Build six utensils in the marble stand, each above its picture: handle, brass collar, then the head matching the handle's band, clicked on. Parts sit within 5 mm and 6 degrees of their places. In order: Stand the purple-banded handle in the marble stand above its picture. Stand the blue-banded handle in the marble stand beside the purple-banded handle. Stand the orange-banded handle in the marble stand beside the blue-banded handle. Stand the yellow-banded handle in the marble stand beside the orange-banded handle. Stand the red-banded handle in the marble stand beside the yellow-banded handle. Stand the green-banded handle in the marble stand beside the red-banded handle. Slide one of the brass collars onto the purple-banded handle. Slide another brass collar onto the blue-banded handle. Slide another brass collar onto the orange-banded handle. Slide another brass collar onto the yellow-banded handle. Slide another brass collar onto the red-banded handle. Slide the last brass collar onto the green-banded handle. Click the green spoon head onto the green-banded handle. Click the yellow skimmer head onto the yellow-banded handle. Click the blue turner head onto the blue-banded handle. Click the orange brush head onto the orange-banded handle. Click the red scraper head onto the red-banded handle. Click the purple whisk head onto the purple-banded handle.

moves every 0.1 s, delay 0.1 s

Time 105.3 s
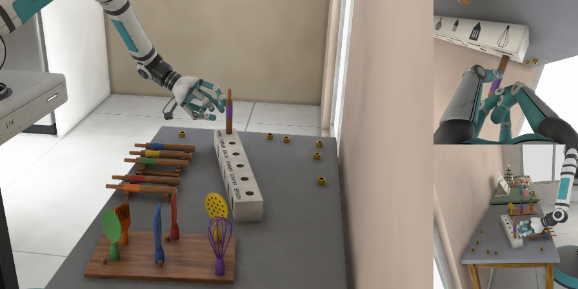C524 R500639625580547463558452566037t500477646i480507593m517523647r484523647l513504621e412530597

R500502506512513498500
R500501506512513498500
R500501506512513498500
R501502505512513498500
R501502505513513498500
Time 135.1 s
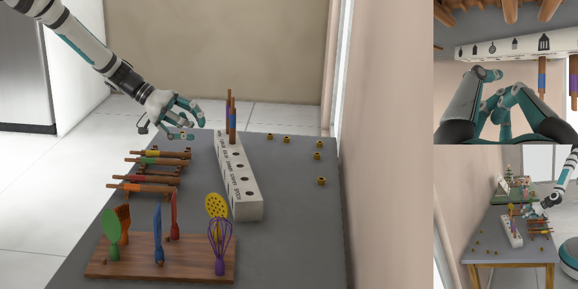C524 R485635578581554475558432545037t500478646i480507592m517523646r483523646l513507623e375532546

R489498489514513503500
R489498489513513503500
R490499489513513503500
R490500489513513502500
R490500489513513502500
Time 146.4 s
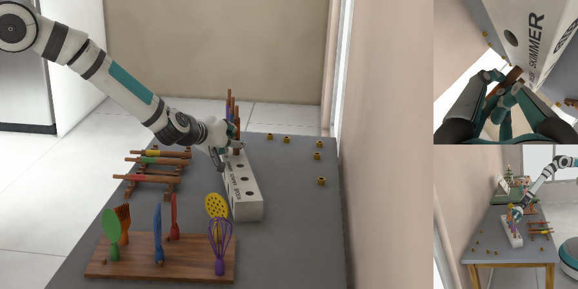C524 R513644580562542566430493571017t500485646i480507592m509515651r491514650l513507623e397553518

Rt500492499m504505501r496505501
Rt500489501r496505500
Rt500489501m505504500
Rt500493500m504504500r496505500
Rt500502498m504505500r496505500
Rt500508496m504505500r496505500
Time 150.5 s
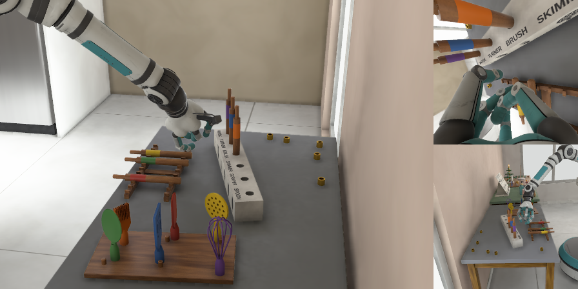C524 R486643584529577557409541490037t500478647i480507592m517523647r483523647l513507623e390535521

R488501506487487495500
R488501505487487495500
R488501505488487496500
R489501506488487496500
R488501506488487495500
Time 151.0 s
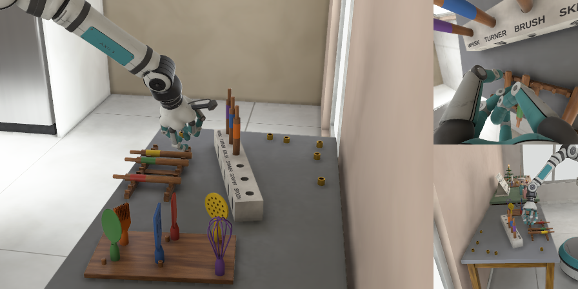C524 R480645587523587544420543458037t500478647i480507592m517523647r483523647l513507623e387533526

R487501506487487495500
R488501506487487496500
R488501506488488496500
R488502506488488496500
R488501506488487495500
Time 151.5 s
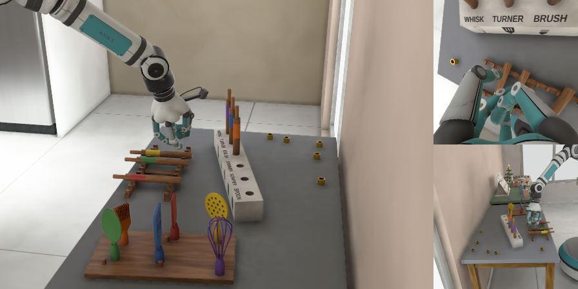C524 R474646590523593528437536431037t500478647i480507592m517523647r483523647l513507623e384532532

R488502506487487495500
R488502506487487496500
R487502506488487496500
R488502505488487495500
R488502506487487495500
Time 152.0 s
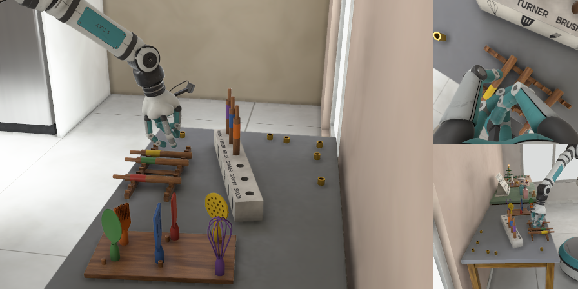C524 R468648593526596511460521411037t500478647i480507592m517523647r483523647l513507623e380532539

R488502506488487496500
R488502505489488496500
R489502505490489496500
R492502504492492497500
R494502502495495498500
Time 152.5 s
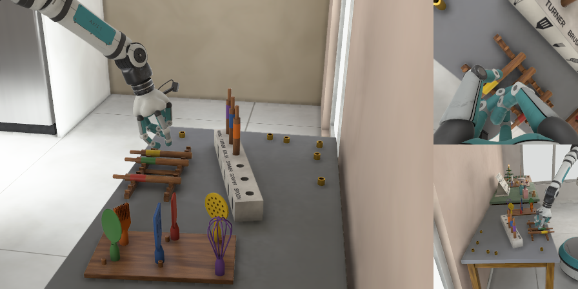C524 R462650596533594498483504401037t500478647i480507592m516523647r483523647l513507623e376532545

R496501501497498499500
hold
hold
hold
R499507500
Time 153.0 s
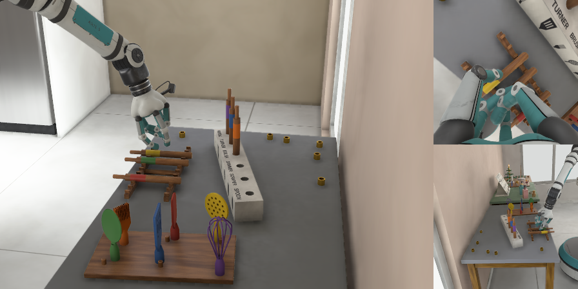C524 R461651597534594495486500401037t500478647i480507592m516523647r483523647l513507623e375533547

R499515501501499500500
R499516500
R499514499500500500500
R499512500
R499510500
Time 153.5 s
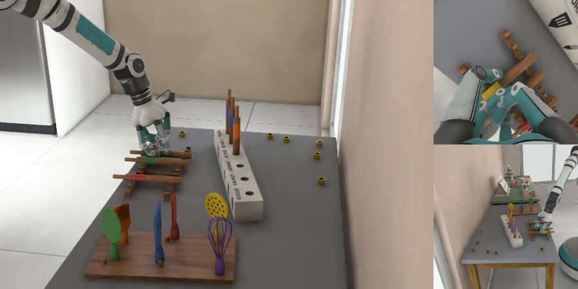C524 R461659597534594495487500401037t500478647i480507592m516523647r483523647l513507623e377538548

R499505499
hold
Rr500501500
Rr500502500
Rt500506500m497495500r502499500
Rr504495500
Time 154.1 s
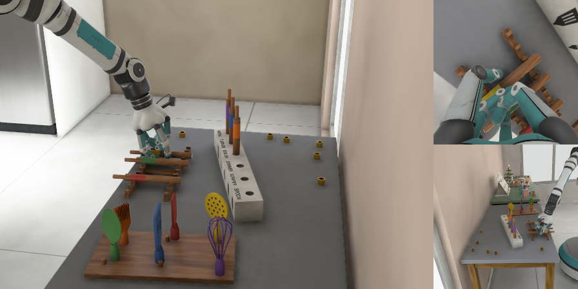C524 R461661597534594495487500401036t500478647i480507592m516523647r484522646l513507623e377540548

Rm497495501r504495501
Rm496495500
Rm496495500
Rm496495500
Rt500501500m497495500
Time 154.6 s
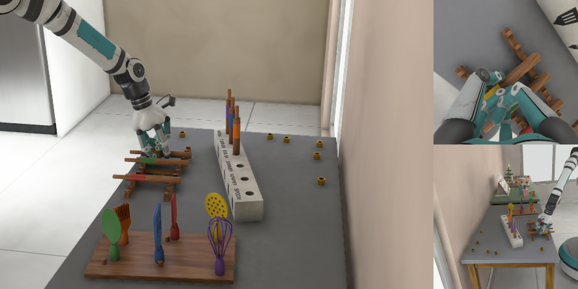C524 R461661597534594495487500401023t500483647i480507592m511516648r488517647l513507623e377540548

Rt500503499m497494500
Rt500505498
Rt500506497m498494500
Rt500507495m498492498
Rt500508494m498491497
hold
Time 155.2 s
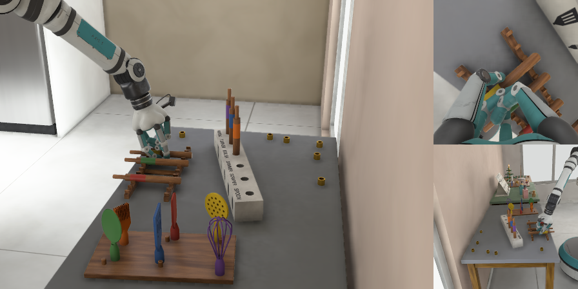C524 R461661597534594495486500401021t500485646i480507592m510516651r488517647l513507623e377540548

R499497500
R499489499
R500481498501500500500t500499502
R506479494504503501500t500502499r501498499
R512482490507507502500t500505496r501498500
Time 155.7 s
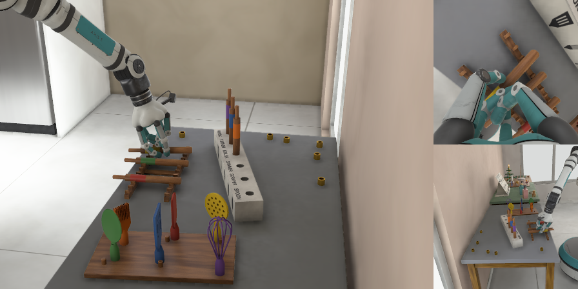C524 R462657597534594496486501401021t500485645i480507592m511515651r488518648l513507623e377537547

R514485489510510504500t500504497
R513488489512512505500t500505497r501498500
R512489489513513505500t500506496
R512489490513513504500
R512489490513512504500
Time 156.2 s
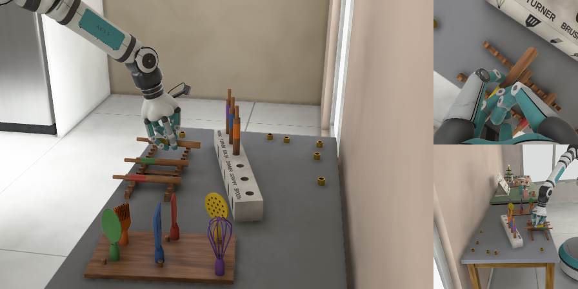C524 R469650592527596508467517407020t500485644i480507592m511514651r488518648l513507623e380534540

R512490489513512505500
R513490489513513505500
R512490489513513504500
R512490489513513504500
R512490489513513505500
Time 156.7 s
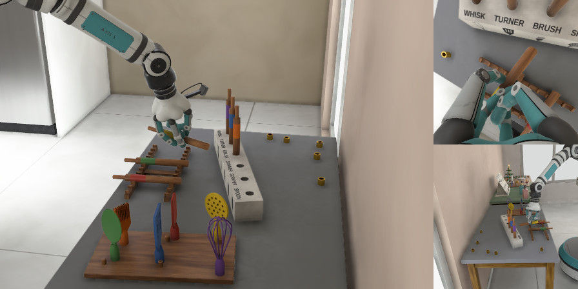C524 R476645587523594526444534425019t500486643i480507592m511514651r489518648l513507623e384532532

R512491490513512505500
R511491489513512504500
R511491489513513504500
R512490489513513504500
R512491489513513505500
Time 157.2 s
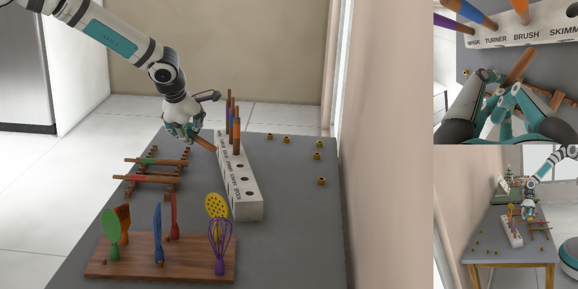C524 R483640582523588543424543451019t500486643i480507592m511514651r489518648l513507623e388532524

R512492489513513505500
R511492490513512504500
R512491489513512504500
R512491489513513505500
R512492489514513505500
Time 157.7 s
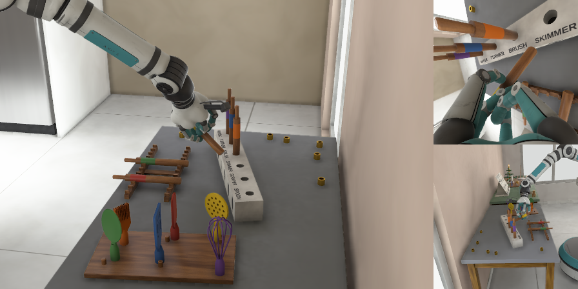C524 R491636577527577557412544482019t500486643i480507592m511514651r489518648l513507623e390533517

R511492490514513504500
R512492489513513504500
R512492490513513504500
R512493489513513504500
R511493489513513504500
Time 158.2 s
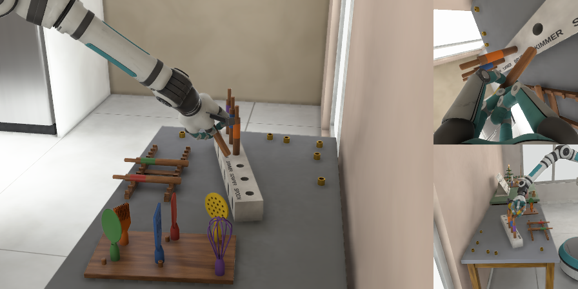C524 R499632572536564567408536516019t500486643i480507592m511514651r489518648l513507623e392535512

R512493489513513505500
R512494490513512505500
R512494490513512504500
R512494489513513504500
R512495489513513504500
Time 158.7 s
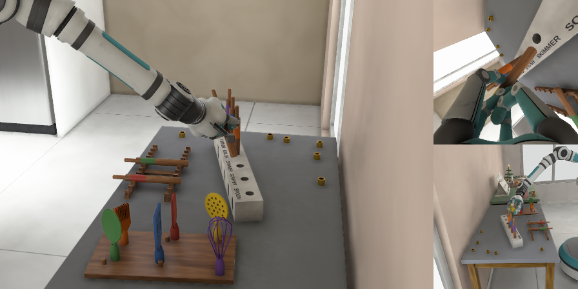C524 R506628567548551572413519544019t500486643i480507592m511514651r489518648l513507623e394537509

R512498490512513504500
R512500490512512504500
R510501492511510504500
R506504494509509503500
R503505496506507502500
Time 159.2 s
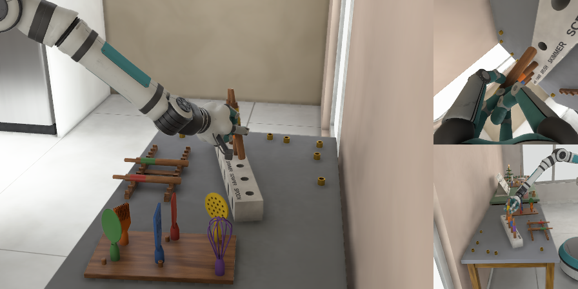C524 R514628562560540570424499566019t500486643i480507592m511514651r489518648l513507623e396541507

R501504498504504501500
R499502499502502500500
hold
hold
hold
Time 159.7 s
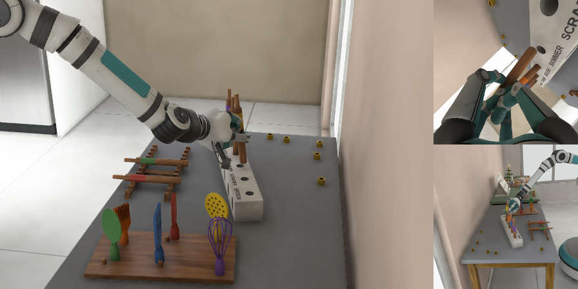C524 R515630561564536567430493571019t500486643i480507592m511514651r489518648l513507623e396543507

R499500500502501502500
R499501500505502504500
R499502500507503505500
R500503500508504505500
R500505501507504504500
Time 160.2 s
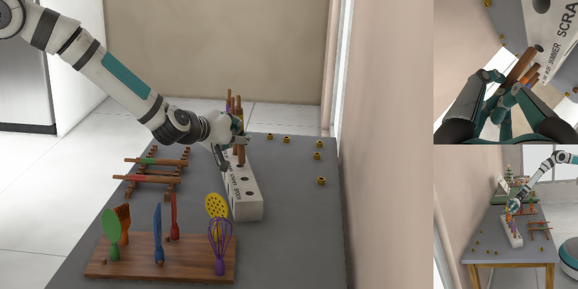C524 R515631561564536568432485572019t500486643i480507592m511514651r489518648l513507623e397544507

R499506500505502503500
R499507500502501502500
R499506499
hold
hold
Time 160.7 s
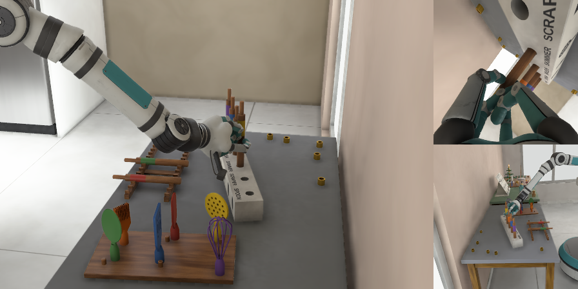C524 R516635562565534568436476573019t500486643i480507592m511514651r489518648l513507623e398548508

hold
R499509499
R499519499
R499520499
R499514500
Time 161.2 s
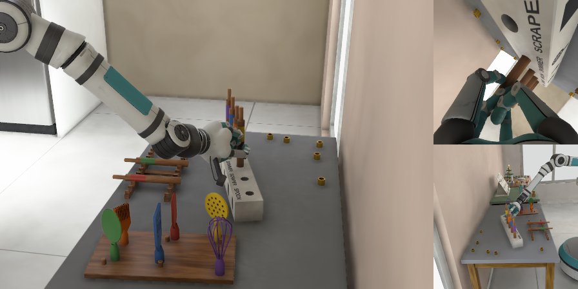C524 R516640561565534568436476573019t500486643i480507592m511514651r489518648l513507623e399551508

R498507500
hold
hold
Rt500490501m503505500r496505499
Rr495504499
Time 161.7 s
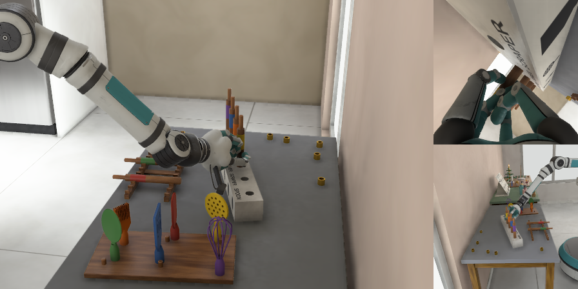C524 R516644561565534568436476573019t500486643i480507592m511514651r489518648l513507623e399555508

Rt500490501m503505500r495504499
Rt500496499m503505500r496503499
Rt500504497m504505500r499502500
Rt500506499m504505500
Rt500501503m504505499
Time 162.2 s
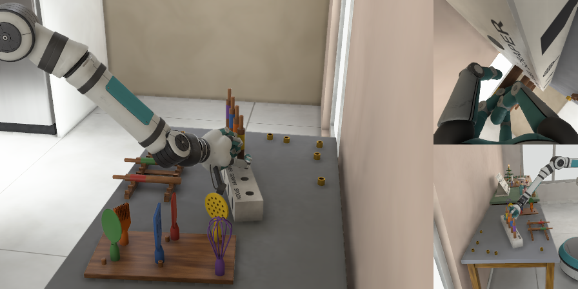C524 R516644561565534568436476573035t500477643i480507592m515521651r483523647l513507623e399555508

Rt500498504m503504499
Rm501502498
Rm499499498
Rm498498498
Rm499498498
R498497498m499499499
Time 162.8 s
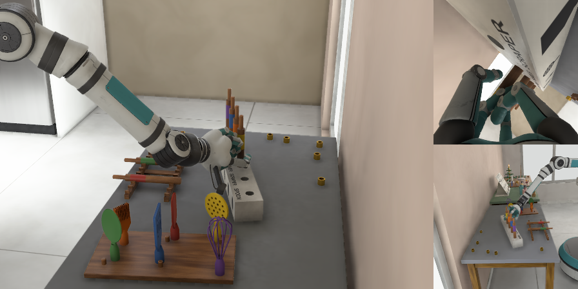C524 R516644561565534568436476573038t500477646i480507592m517524648r483523647l513507623e399555508

R491492491
R484486485
R479488486498497499500
R478493491495494498500
R481498496491491496500
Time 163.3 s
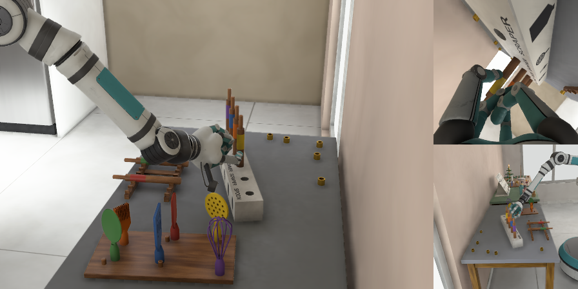C524 R509640556564535569434479572037t500477646i480507592m517523647r483524647l513507623e398547505

R484500499488488495500
R486500500488487495500
R487500500488487495500
R487500500487486495500
R487500499487486495500
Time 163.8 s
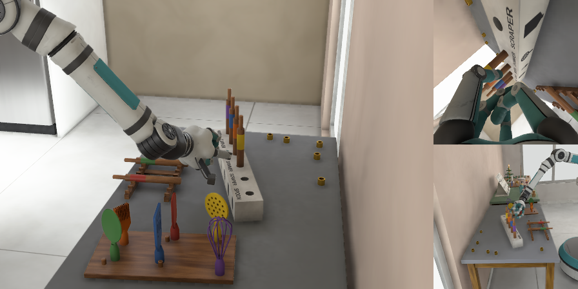C524 R500641556551545573418500557037t500477646i480507592m517523647r483524647l513507623e396541503

R488500499488487495500
R488500500488487495500
R487500501488487495500
R487500501487487494500
R487500500487487495500
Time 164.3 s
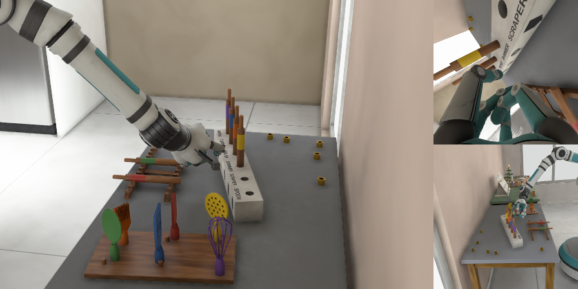C524 R494642556538558572408520533037t500477646i480507592m517523647r483524647l513507623e395537503

R487499500488487495500
R487500501488487495500
R487501501487487495500
R487500501487487495500
R487500501488487495500
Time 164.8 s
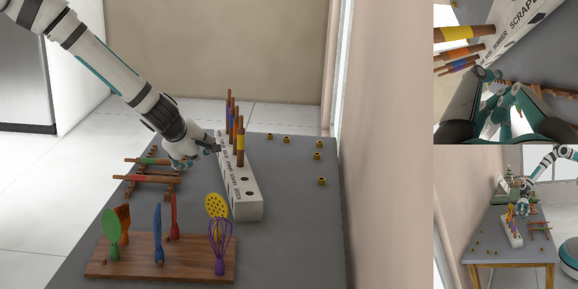C524 R487643556528571564406535502037t500477646i480507592m517523647r483524647l513507623e393533506

R487501501488487495500
R487500501487487495500
R487500501487487495500
R487501501488487494500
R487501501488487495500
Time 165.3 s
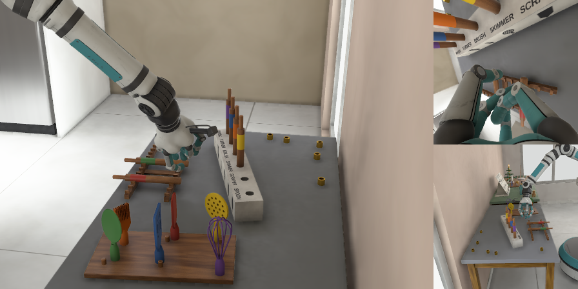C524 R480645557521583552414541470037t500477646i480507592m517523647r483524647l513507623e390528509

R487501501487487495500
R487501501487487495500
R486501501488487495500
R486501501488487495500
R487500501487487494500
